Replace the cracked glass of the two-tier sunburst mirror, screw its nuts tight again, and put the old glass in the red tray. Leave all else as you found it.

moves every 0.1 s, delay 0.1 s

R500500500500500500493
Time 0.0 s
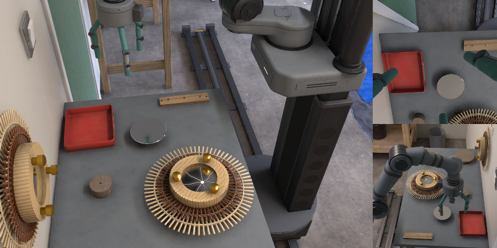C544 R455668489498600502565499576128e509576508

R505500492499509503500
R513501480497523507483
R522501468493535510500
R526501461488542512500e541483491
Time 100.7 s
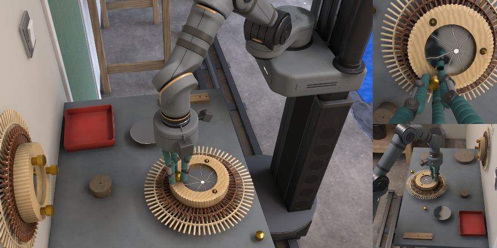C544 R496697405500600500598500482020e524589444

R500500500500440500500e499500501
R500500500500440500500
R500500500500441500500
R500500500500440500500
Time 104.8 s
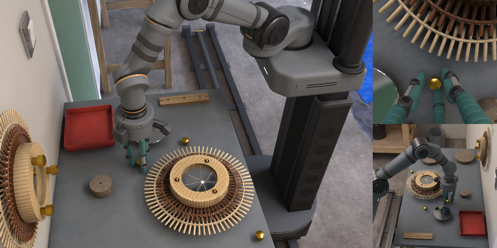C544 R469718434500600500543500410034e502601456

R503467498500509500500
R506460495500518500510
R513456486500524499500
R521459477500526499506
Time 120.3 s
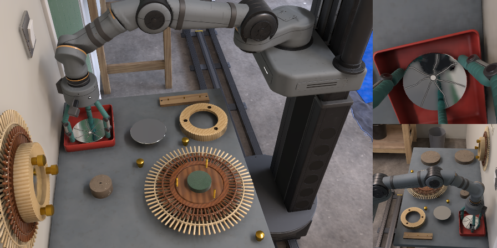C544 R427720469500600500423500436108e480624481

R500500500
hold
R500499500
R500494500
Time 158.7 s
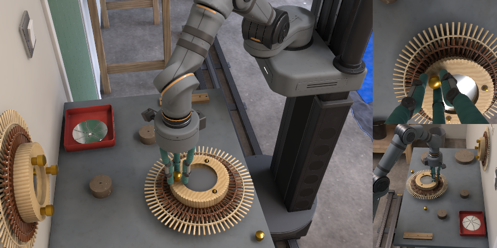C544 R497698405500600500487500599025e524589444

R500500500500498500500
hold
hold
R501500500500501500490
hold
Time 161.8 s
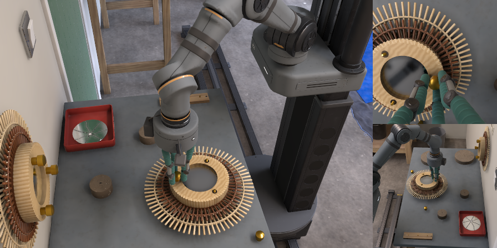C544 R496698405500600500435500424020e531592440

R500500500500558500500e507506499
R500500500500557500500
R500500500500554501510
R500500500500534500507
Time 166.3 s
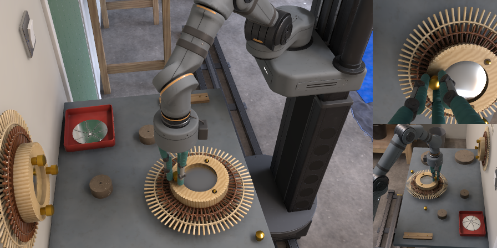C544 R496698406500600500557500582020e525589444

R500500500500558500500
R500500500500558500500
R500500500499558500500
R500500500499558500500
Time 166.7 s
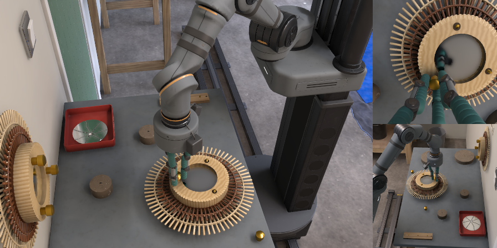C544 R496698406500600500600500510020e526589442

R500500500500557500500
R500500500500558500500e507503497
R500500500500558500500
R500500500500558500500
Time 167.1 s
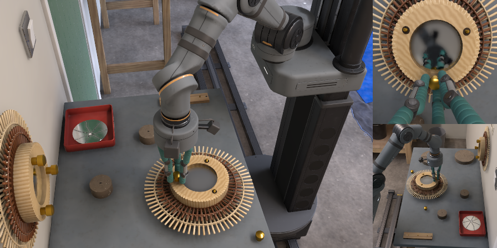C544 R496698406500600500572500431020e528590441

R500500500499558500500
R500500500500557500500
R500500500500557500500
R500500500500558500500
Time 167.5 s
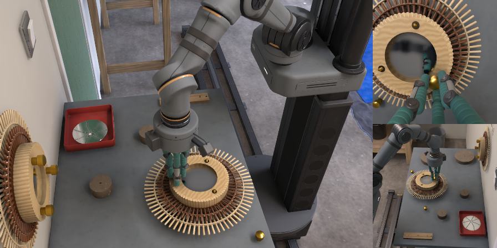C544 R496698406500600500494500400020e530591441

R500500500500557500500
R500500500500557500500
R500500500500558500500
R500500500500559500500
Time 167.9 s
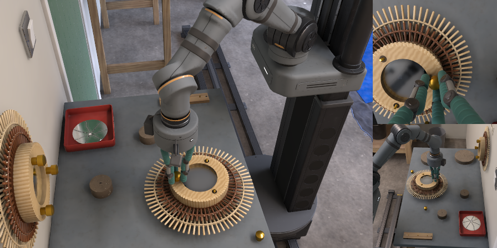C544 R496698406500600500421500439020e532592440

R500500500500558500500e507506499
R500500500500554500510
R500500500500534500508
R500500500500513500500
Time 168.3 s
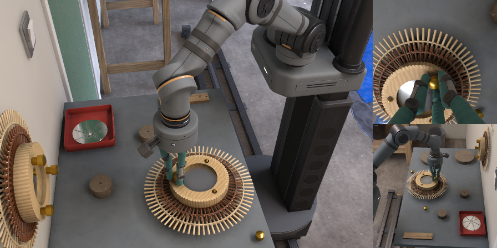C544 R496698406500600500402500519021e534595440

hold
hold
hold
R500500500500476500500
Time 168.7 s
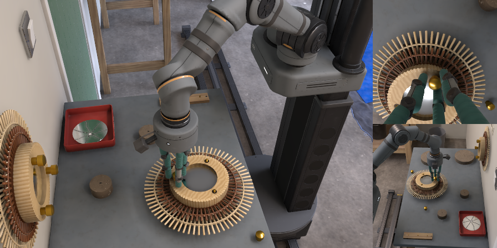C544 R496698406500600500405500530028e534595440

R500500500500452500500
R500500500500442500500
R500500500500441500500
R500500500500443500500
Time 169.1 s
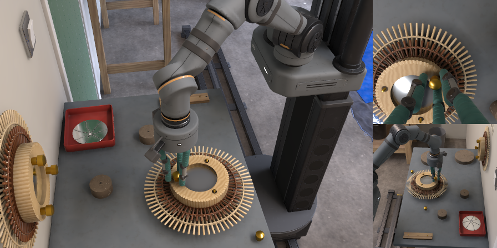C544 R496698406500600500403500474028e533593440

R500500500500443500500
R500500500500442500500
R500500500500441500500
R500500500500442500500
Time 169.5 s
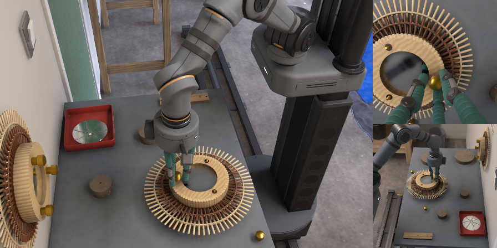C544 R496698405500600500456500410028e531591440

R500500500500443499500
R500500500500442499500
R500500500500442500500e498499501
R500500500500442500500
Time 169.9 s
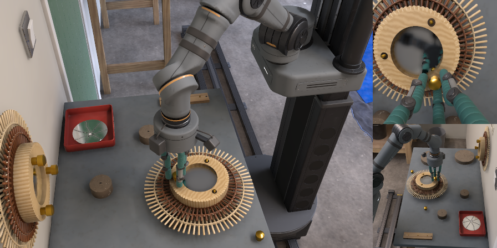C544 R496698405500600500530500405028e529590441

R501500500500442500500
R499500500500442500500
R499500500500443500500
R500500500500442500500
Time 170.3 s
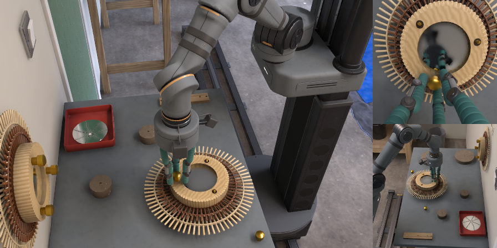C544 R496698405500600500596500471028e528589442

R501500500500442500500
R500500500501442500500
R500500500501443500500
R500500500500443499500
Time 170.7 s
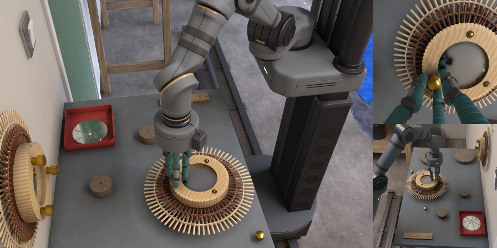C544 R496698406500600500584500555028e526589443

R500500500500443499500
R499500500500442500500e498500501
R500500500500446500486
R501500499500466500500
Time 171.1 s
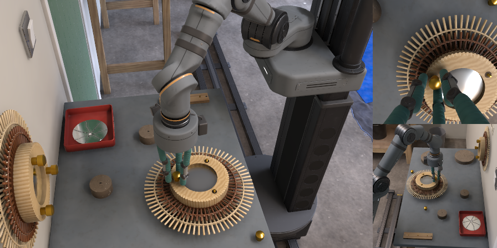C544 R496698406500600500513500599028e524589444

R500500500500488500500
hold
R500500500500500500500
hold
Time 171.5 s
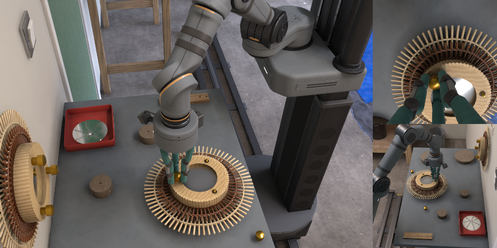C544 R496698406500600500483500599021e524589445

R500500500500500500490
hold
hold
hold
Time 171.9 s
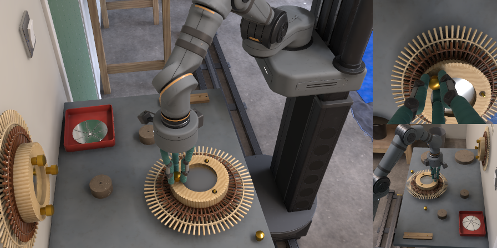C544 R496698406500600500483500598020e524589445

hold
R500500500500524500500
R500500500500548500500
R500500500500558500500
R500500500500558500500
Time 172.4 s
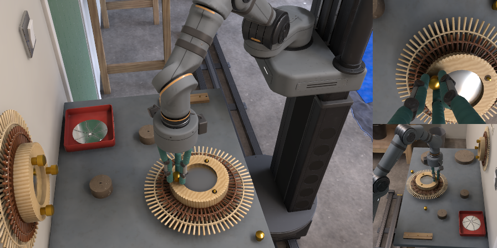C544 R496698406500600500528500596020e524589444

R500500500500558500500
R500500500500558500500
R500500500500558500500
R500500500500558500500
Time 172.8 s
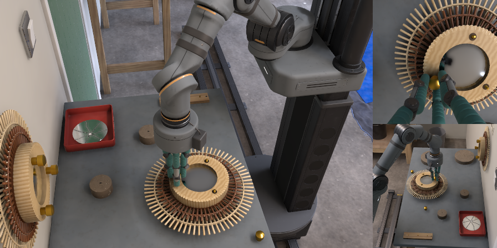C544 R496698406500600500591500541020e525589443

R500500500500557500500e507501496
R500500500500558500500
R500500500500557500500
R500500500500558500500
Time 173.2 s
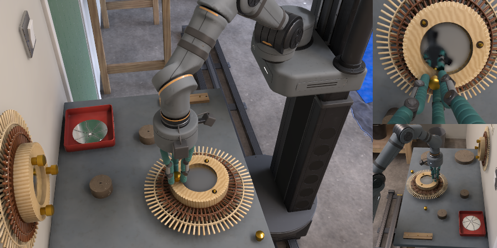C544 R496698405500600500590500457020e527590442

R500500500500558500500
R500500500500558500500
R500500500500558500500
R500500500500558500500
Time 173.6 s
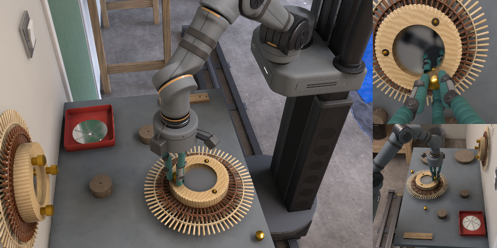C544 R496698405500600500526500404020e529590441

R500500500500558500500
R500500500500557500500
R500500500500558500500
R500500500500558500500e508505499
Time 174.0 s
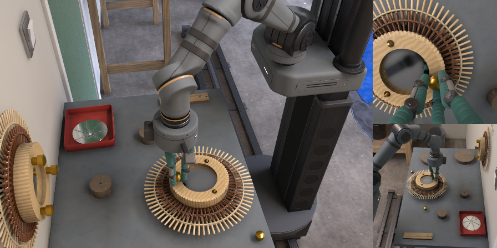C544 R496698405500600500443500418020e531592440

R500500500500557500500
R500500500500557500500
R500500500500557500500
R500500500500554500500
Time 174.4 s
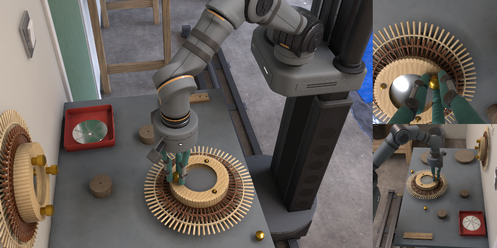C544 R496698405500600500401500489020e533594440

R500500500500534500500
R500500500500513500500
hold
hold
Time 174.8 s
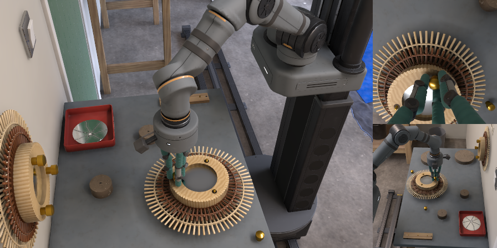C544 R496698405500600500405500530020e534595440

R500500500500500500513
hold
hold
hold
R500498500
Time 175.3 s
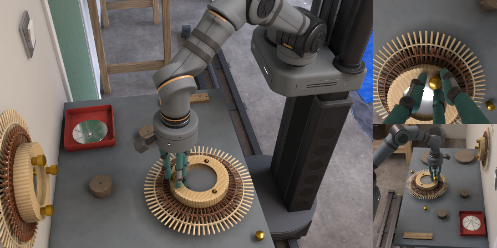C544 R496698405500600500405500530030e534595440

R500489500
R501479503500496500500
R502478515500478500500
R503484529500459500500
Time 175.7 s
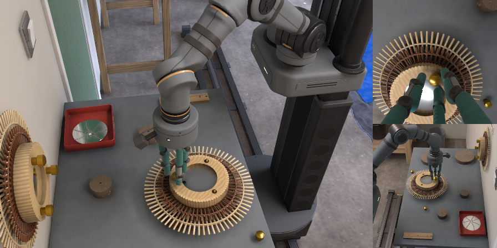C544 R496693406500600500404500528034e535592441

R503492538501449500500
R504497541501446500500
R504500542501446500500
R504502542501446500500
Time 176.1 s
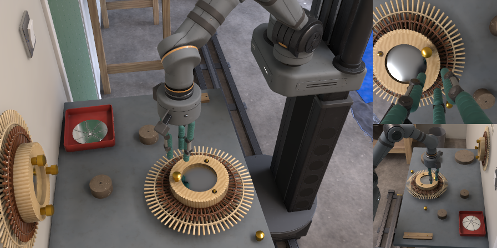C544 R498689418499600500405499470034e538583450

R504504541501447499500
R504507541501445499500e498492520
R503511539501446499500
R504515538501448500503
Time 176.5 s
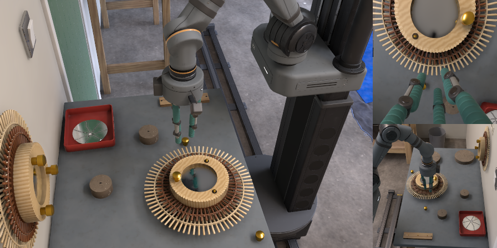C544 R500691438500600499465499406034e538577460

R503522535501458500500
R503528530501470500500
R502531519501485499500
R501529510
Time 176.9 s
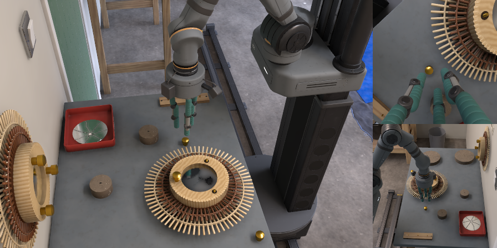C544 R501698452500600500523500403034e532577466

R500520504500500500500
R500510501
hold
hold
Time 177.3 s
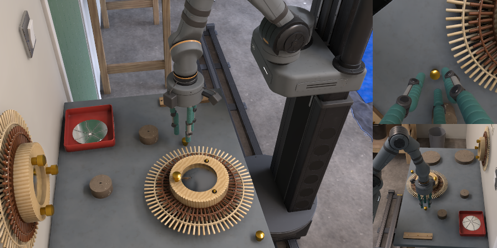C544 R502709456500600500531500405037e525582465

R500500500
hold
R500502500500500500497
R500509499
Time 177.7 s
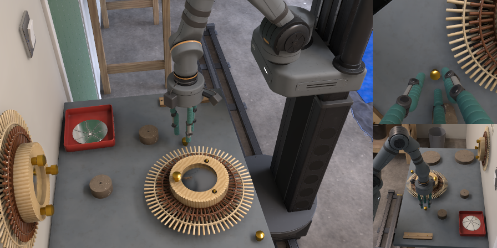C544 R502709456500600500531500405037e525582465

R500518499
R500521500
R500518500
R501510500
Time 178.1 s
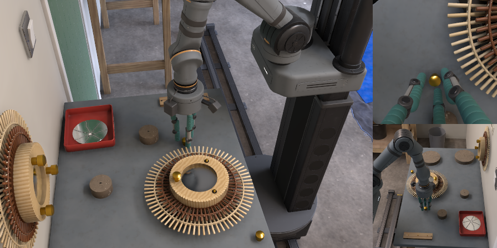C544 R502717456500600500531500405034e520586463

hold
hold
R500500500500500500480
hold
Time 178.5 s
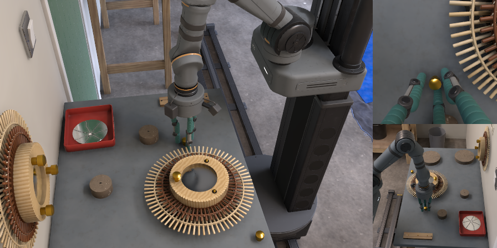C544 R502718456500600500531500405034e519588463

hold
hold
hold
hold
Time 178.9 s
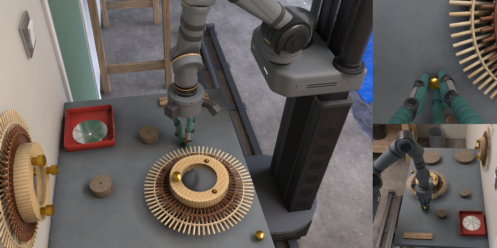C544 R502718456500600500531500405021e519588463

R500500500500500500491
hold
hold
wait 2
R500493500
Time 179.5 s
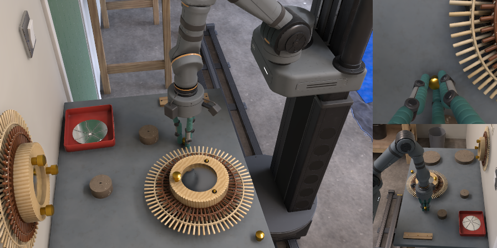C544 R502718456500600500531500405020e519588463

R500485500500498500500
R500477499500489500500
R501471498500478500500
R502469496500464500500
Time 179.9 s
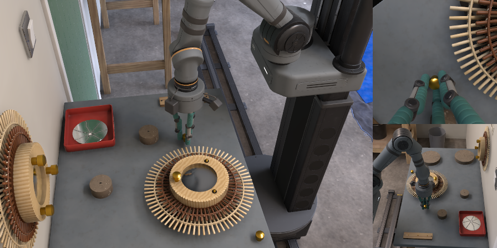C544 R502713456500600500537500407020e523584464

R503471493501453500500
R504472489501447500500
R506474485500446499500
R508478482500446499500e518491500
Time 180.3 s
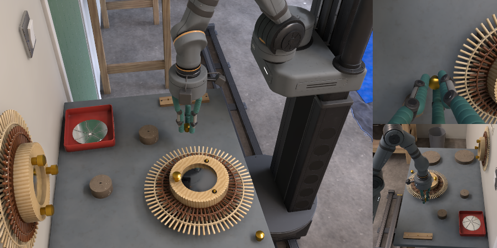C544 R503699453499600500586501449020e532575466

R509481479500445499500
R511485475500445500500
R511489473500446500500
R511492472500446500500
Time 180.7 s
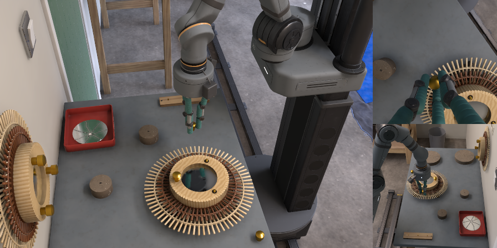C544 R507691444500600500596500527020e539572466

R511495472500446500500
R512498472499446500500
R513500472500447499500
R512501472500453499500
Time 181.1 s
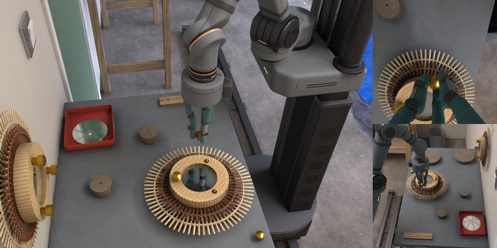C544 R512688431500600501546500589020e541572462

R510501474499461500500
R506503484499477500500
R502504495499492500500
hold
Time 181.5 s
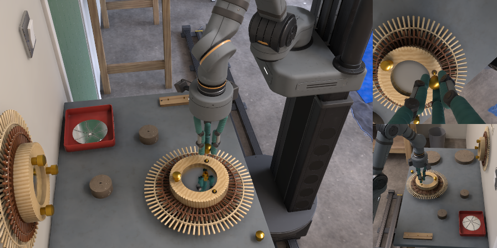C544 R516689421500600501492499600020e540574456

hold
R500500500
hold
R500502500500499500500
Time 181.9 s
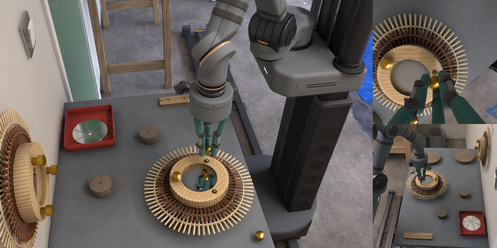C544 R516690421500600500491500600020e540575456

R500509500500490500500
R500516500500483500500e496506490
R500514500500487500500
R501508500
